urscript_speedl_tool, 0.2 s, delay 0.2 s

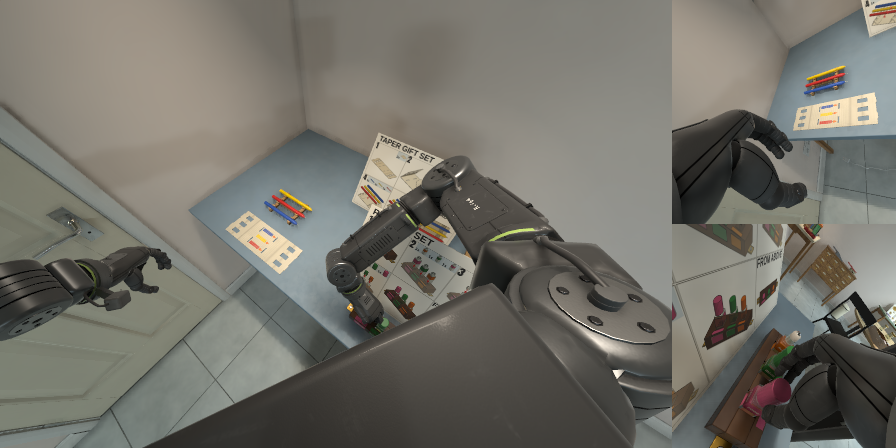R 91 664 167, 0 100 0, 76 0 -65, 32, tips 13 17 105, 20 62 105, 6 62 105, -9 34 56, -18 33 50. L -364 439 177, 0 100 0, 5 0 -100, 36, tips 13 -15 104, 20 -63 105, 6 -63 105, -8 -34 55, -18 -32 50. Base. Camera 759, 0 82 58, 100 0 0

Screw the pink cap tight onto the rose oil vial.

speedl(in_tool([0.000, 0.000, 0.000, 0.00, 0.00, 0.00]), a=5) # right
rq_move(218) # right
set_thumb([0.000, 0.052, 0.000]) # right
set_index([0.000, -0.056, 0.000]) # right
set_middle([0.000, -0.056, 0.000]) # right
set_ring([0.000, 0.000, 0.000]) # right
set_little([0.000, 0.000, 0.000]) # right
speedl(in_tool([-0.003, 0.000, 0.001, 0.00, 0.00, 0.00]), a=5) # left
rq_move(142) # left
set_thumb([0.000, 0.000, 0.000]) # left
set_index([0.000, 0.000, 0.000]) # left
set_middle([0.000, 0.000, 0.000]) # left
set_ring([0.000, 0.000, 0.000]) # left
set_little([0.000, 0.000, 0.000]) # left
set_base([0.000, 0.000, 0.00])
